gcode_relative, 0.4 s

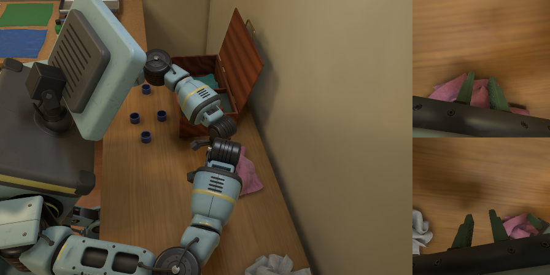R 543 -119 119, -1 0 -100, -33 94 0, 30. L 587 56 14, 0 0 -100, 34 94 0, 26. Base. Camera 353 -606 959, 18 64 -74, 98 -19 7

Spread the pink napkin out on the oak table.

T2 G91 G1 X-7.9 Y2.1 Z-0.1
